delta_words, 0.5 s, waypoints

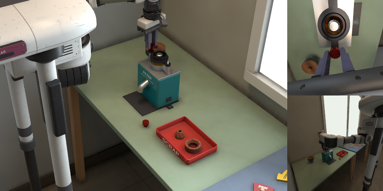R 45 988 1628, 0 100 0, -72 0 -70, 24. Base. Camera 1212, 1 61 79, 100 -2 0

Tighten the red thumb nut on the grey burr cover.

R right 0 cw 67 close 24 B500500500
